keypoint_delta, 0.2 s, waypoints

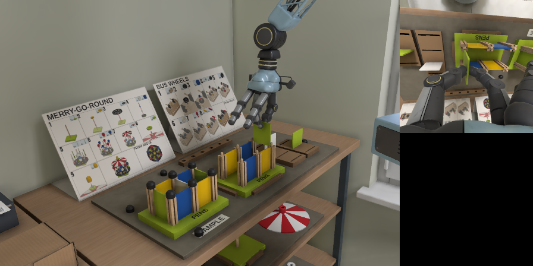R 187 438 1218, -9 99 -10, -69 -14 -71, 0, tips 0 -9 174, 30 126 155, 0 11 177, -30 126 156. Camera 627, -2 36 93, 100 5 0

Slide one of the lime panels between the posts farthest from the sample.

R500523500t500530481i500500500m500452466r500500500
